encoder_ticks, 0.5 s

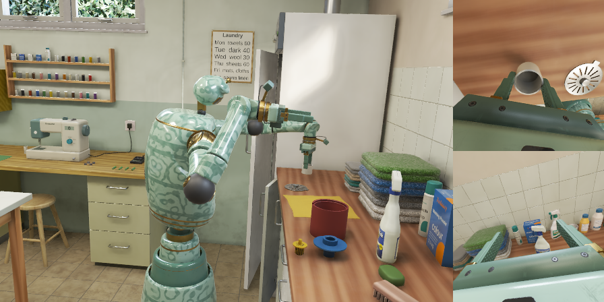R joints -25 73 94 138 -145 91 12, 376 -490 423, 95 -29 -7, -29 -96 1, 110. L joints 99 15 -80 35 -136 116 -56, 669 226 79, 0 -1 -100, -59 -81 1, 53. Torso joints 288. Base. Camera -42 -1588 558, 15 97 -22, 99 -14 4
1758,2874,3117,3615,396,3087,2184,110,3170,2221,1135,2441,498,3367,1414,53,288,0,0,2048

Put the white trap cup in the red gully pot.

1759,2875,3119,3614,397,3089,2183,110,3248,2432,1128,2750,480,3530,1418,49,287,0,0,2048
